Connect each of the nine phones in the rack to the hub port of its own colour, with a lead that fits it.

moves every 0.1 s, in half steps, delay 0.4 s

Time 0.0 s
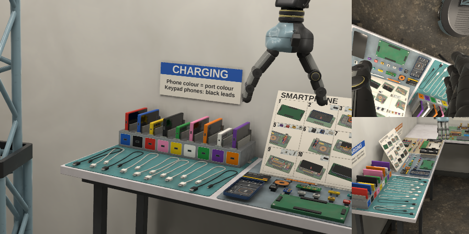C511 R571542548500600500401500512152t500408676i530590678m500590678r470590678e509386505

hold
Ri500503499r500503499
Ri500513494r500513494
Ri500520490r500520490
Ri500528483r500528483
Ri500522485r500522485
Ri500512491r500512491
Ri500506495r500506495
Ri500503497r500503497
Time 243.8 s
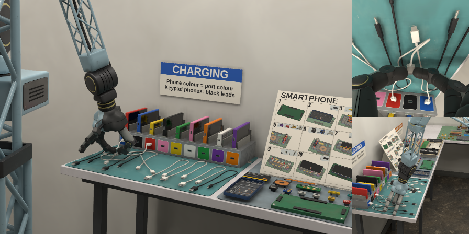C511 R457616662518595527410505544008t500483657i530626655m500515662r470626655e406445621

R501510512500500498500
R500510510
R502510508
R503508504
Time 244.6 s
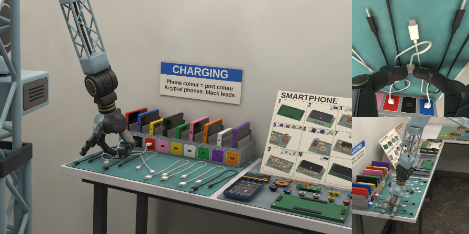C511 R458619665520595526410507544008t500483657i530626655m500515662r470626655e407448623

hold
hold
hold
R498506498
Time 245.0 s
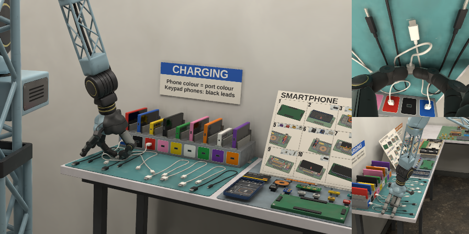C511 R458620665520595526410507544008t500483657i530626655m500515661r470626655e406449623

hold
hold
R500506500
hold
hold
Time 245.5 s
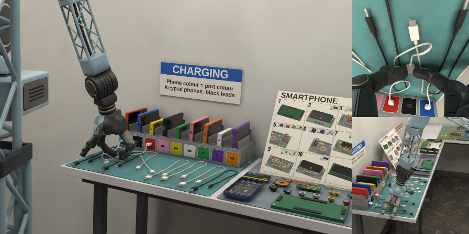C511 R458620665520595526410507544008t500483657i530626655m500515661r470626655e406449623

hold
hold
Rt500499500i500498502m500501499r500499501
Rt500497501m500503499
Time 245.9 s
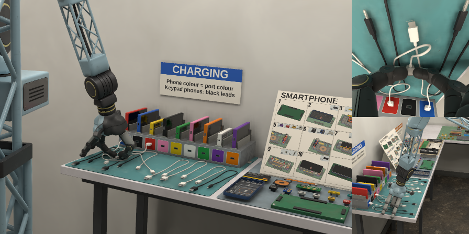C511 R458621665520595526410507544008t500483657i530626655m500515661r470626655e405449623

hold
R500500498t500497501m500503500
Rt500499500m500503501
hold
Rm500502501
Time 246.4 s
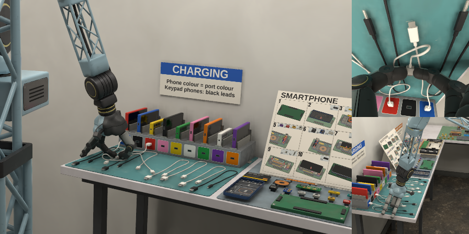C511 R458621665520595526410507544011t500481658i530625656m500516659r470625656e406450623

R500498500
R500498500500500498500
R500500500501500496500i500499501
R498500500m500499500
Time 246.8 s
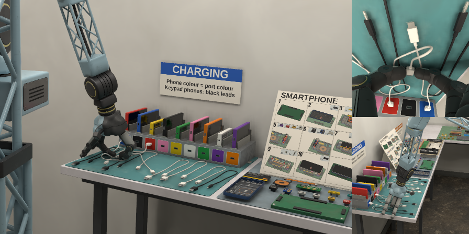C511 R458621665520595526410507544014t500480658i530625656m500517659r470625656e405450623

hold
R502500500500500498500
hold
hold
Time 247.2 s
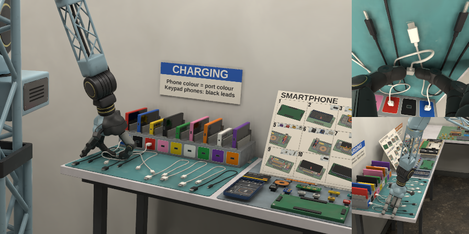C511 R457620665521594526410508544015t500480658i530625657m500518660r470625656e402450624

hold
hold
hold
R500502500498500500500t500499500m500501500
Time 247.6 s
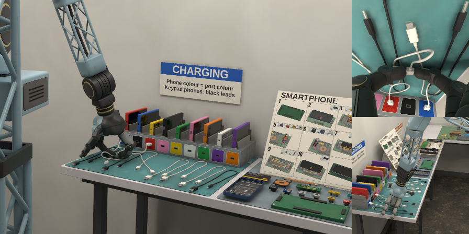C511 R457620665522594526410509544014t500480658i530625656m500517660r470625656e401451624

R500500500494502501500
R500502498491504504500
R500502500489502504500i500498501
R501494504489502504500
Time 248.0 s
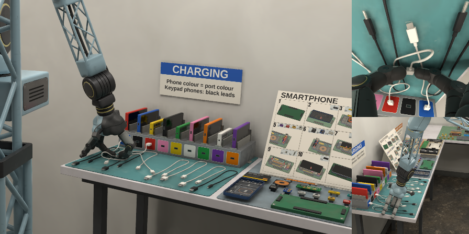C511 R457621665521594526410509544014t500480658i530625656m500517660r470625656e402450624

R503492505489502504500m500501501
R503492505489502504500e606496467
R501496504487504505500i500501499e586506474
R499498504485504507500e577512478
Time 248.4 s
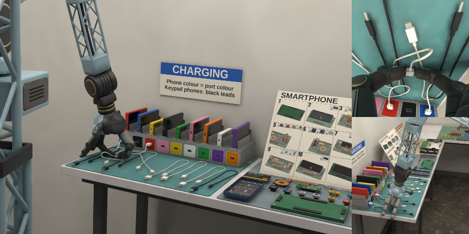C511 R457621665520596518411510545015t500479658i530624657m500518660r470625656e421446619

R501498504485504507500i500501500
R500498502487504507500
R498500500491504504500
R498500500496502503500
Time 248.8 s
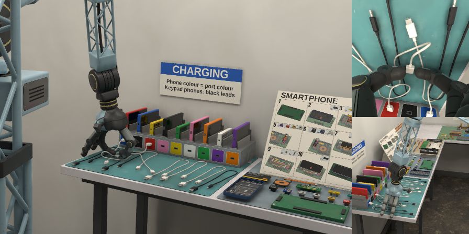C511 R458620666517598508412512546016t500479658i530624657m500519660r470625656e440447613

R500500500
hold
hold
R500502500498502500500
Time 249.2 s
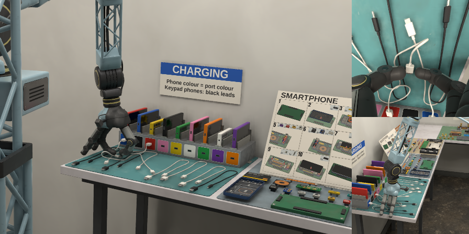C511 R457619666514599500413512547016t500479658i530625657m500519660r470625656e447449611

R500502498496504501500
R500502500494504499500
R500502500494504499500
R498502500496504501500
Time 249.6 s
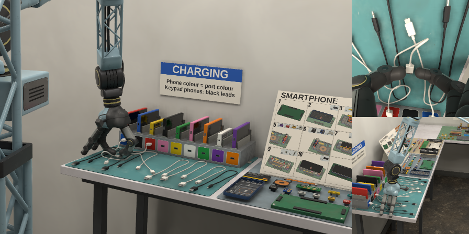C511 R458620666513599500413512547016t500479658i530624657m500519660r470625656e448450611

R500502498498504500500
hold
hold
hold
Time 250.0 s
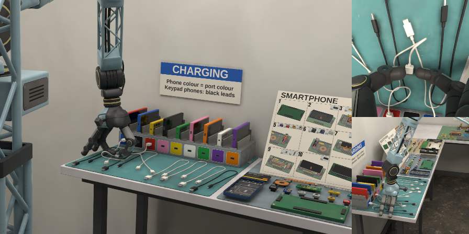C511 R457620666513599496414514549016t500479658i530624657m500519660r470625656e449451612

hold
Rt500503500m500496500
Rt500505500m500495500
R502498500m500494499
Rt500504500m500494499
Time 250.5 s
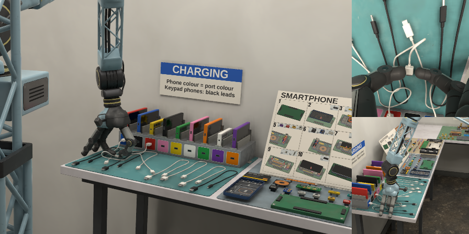C511 R457620665513599495415514550016t500479658i530624657m500519660r470625656e449452612

Rt500500499m500498498r500499501
Rt500503497i500498502m500494496r500495504
Rt500505496i500493506m500490494r500493506
Rt500507496i500491507m500489494r500493506
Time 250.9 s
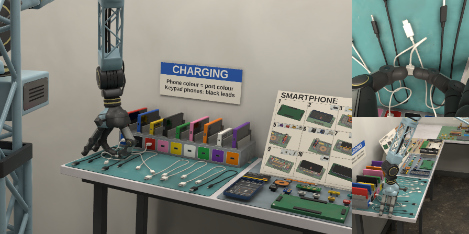C511 R458620665513599495415514550009t500483659i530624657m500515661r470625656e449451612

Ri500491507m500488494r500492506
Ri500492506r500492506
Ri500492506r500492506
Ri500492506r500492506
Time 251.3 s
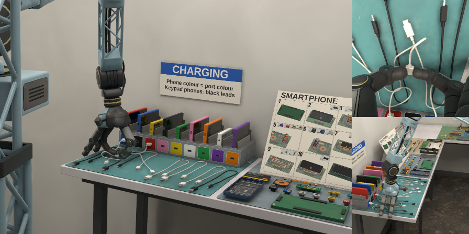C511 R457620665513599496415514550009t500482658i530619662m500514660r470621660e449451612

R504502497
R504502497498500498500
Ri500492506r500492506
hold
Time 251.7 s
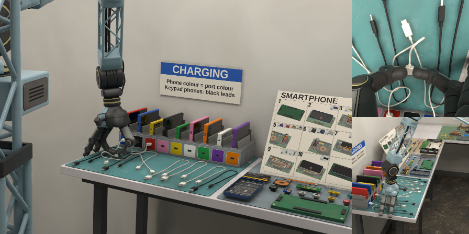C511 R457620666513599496415513550009t500482658i530616665m500514660r470618663e449451612

R505502497500500498500
R505498497502498498500
R508492498505496497500
R508486500509496496500t500508495m500489494r500492505
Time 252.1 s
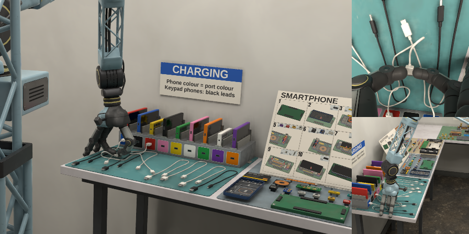C511 R457620666512599496414513550009t500482658i530615665m500514660r470617663e450451611

R509482502513496495500i500494504r500492505
R507478505515494495500r500492505
R503480504516492497500r500492505
R501480504514494497500i500497502r500492505
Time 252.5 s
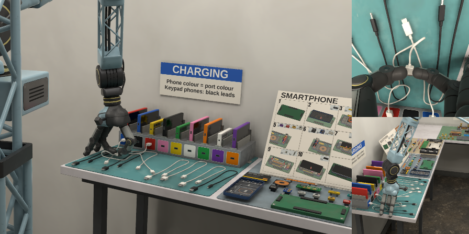C511 R457618666513599500414511549009t500482658i530613667m500514660r470612667e448449611

R503486504510496498500
R500490502506496499500
R500494500504498499500
hold
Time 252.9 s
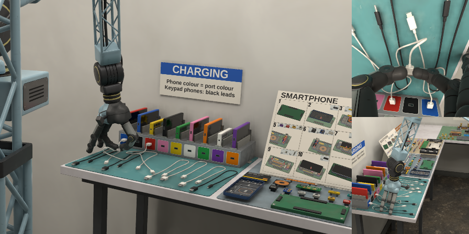C511 R459614667515598512412508546009t500482658i530608670m500514660r470602673e442442610

hold
hold
hold
R500500502t500513492i500502498m500481489r500501499
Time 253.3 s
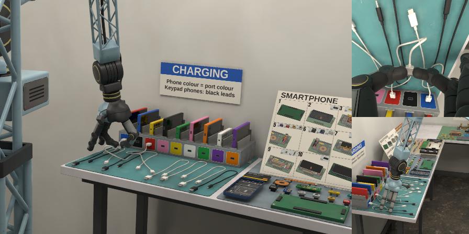C511 R459612668515598516411507545009t500482658i530606672m500514660r470599675e439440610

R503500505t500519487i500503498m500472481
R504498507502498500500t500520486i500500499m500469478r500500499
R504498509504498499500t500521486i500496502r500498501
R504496511504498497500t500521485m500468477r500496502
R507498513504498497500i500494503r500496502
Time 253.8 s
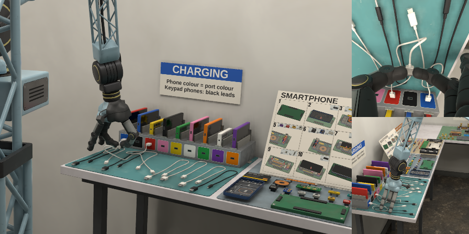C511 R459612668516598516411507545008t500482658i530607671m500514660r470600674e439440610

R509498514504496497500i500494503
R508498517
R506498517504498499500i500495502r500499500
R507498515
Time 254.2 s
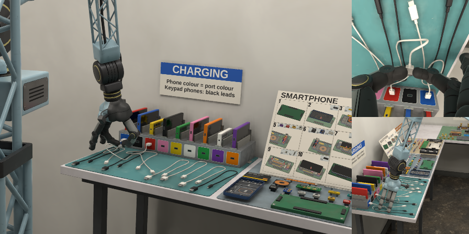C511 R460612671517597518410507544008t500483659i530602673m500514661r470597676e437440611

R506500511502498500500
R506500511
R504500511502498500500
R504498511
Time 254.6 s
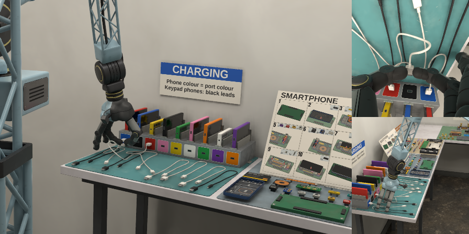C511 R462611674517596520410507542008t500483659i530597675m500514661r470595676e437441611

R506500509
R506500509
R506500507
R504498507
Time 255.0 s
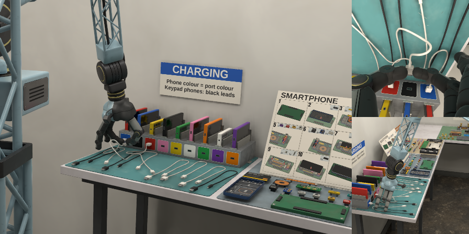C511 R463611677517596522409507541008t500483659i530595676m500514661r470595676e439442611

R502498508502498500500
R502500508
R501500506
R503500505
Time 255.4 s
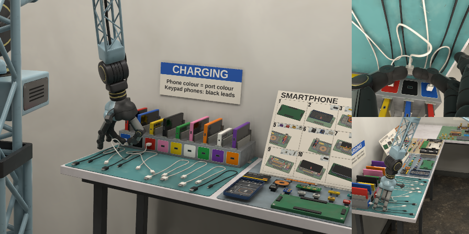C511 R464611678517596522409507541008t500483659i530595676m500514661r470595676e441443611

R503500504
R501500504
hold
hold
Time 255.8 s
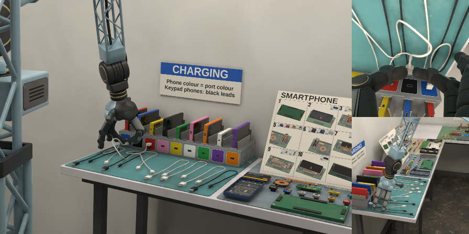C511 R465611680517596523409507541008t500483659i530595676m500514661r470595676e441444611

hold
Ri500515492m500468477r500515492
Ri500519489r500519489
Ri500519488r500519489
Ri500518487r500517488
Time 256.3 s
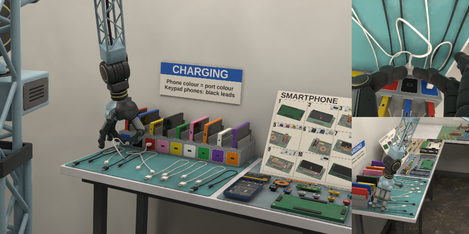C511 R465611680517596523409507541008t500483659i530595676m500514661r470595676e441444611

Ri500513490r500513490
Ri500509492r500510492
hold
hold
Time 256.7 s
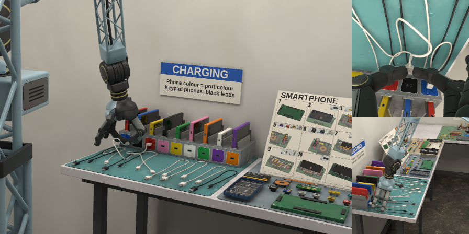C511 R465611680517596523409507541008t500483659i530614665m500514661r470614665e441444611

hold
R501502506
R505504513
R507508523498500500500
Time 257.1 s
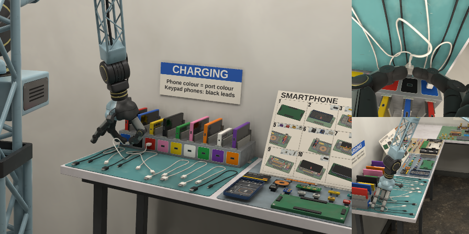C511 R465611680517596523409507541008t500483659i530626655m500514661r470626656e441444611

R510508529
R511508530498500500500
R510506529
R509506523
R506504517500500500500
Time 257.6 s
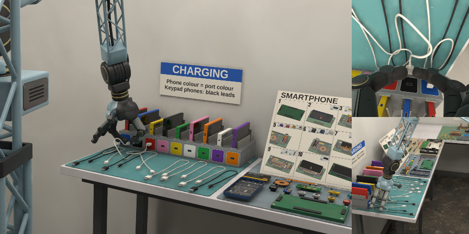C511 R465612683517596522409507540008t500483659i530626655m500514661r470626656e444446611

R504502507
hold
hold
hold
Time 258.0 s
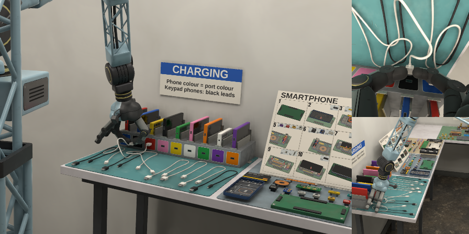C511 R468614689517596521409507540008t500483659i530626655m500514661r470626656e449452612

R501498506
R504496509
R506496511500500498500
R506498509
